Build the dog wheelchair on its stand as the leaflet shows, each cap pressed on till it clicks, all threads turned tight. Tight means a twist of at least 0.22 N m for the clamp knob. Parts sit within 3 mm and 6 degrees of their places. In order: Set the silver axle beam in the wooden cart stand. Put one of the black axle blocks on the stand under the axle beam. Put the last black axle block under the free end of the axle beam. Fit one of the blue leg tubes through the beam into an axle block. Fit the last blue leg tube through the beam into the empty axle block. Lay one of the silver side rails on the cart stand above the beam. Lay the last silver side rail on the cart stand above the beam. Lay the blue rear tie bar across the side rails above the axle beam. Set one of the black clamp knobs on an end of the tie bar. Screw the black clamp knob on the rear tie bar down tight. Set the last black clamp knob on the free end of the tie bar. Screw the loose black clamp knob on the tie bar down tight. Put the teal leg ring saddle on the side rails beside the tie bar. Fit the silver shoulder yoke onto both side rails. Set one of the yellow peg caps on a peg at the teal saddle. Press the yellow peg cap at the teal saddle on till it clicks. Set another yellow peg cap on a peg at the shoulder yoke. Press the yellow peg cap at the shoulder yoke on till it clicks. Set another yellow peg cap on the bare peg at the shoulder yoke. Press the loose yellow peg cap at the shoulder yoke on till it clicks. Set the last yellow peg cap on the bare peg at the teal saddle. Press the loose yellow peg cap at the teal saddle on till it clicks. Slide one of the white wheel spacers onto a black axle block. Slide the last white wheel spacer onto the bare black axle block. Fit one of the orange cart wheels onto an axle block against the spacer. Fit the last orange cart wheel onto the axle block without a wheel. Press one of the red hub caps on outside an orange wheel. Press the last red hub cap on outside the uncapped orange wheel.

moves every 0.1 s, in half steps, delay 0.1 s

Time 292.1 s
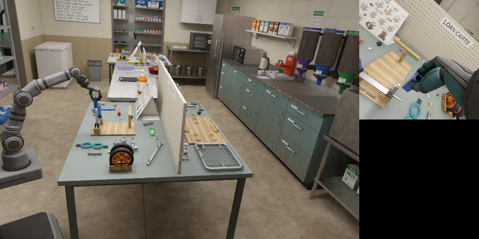C523 R375641649497599517599500517017t513523605i517553605m504552606e292627592

R497520523
R498518512
hold
hold
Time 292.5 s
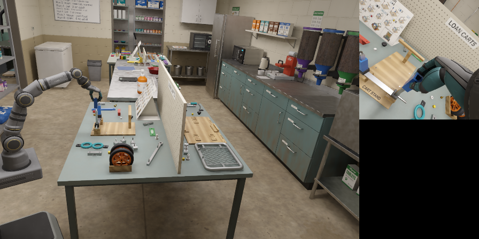C523 R374644653495598517598501520017t513523605i517553605m504552606e293627593

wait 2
R501500497
R502506499
R502510499
R502514499
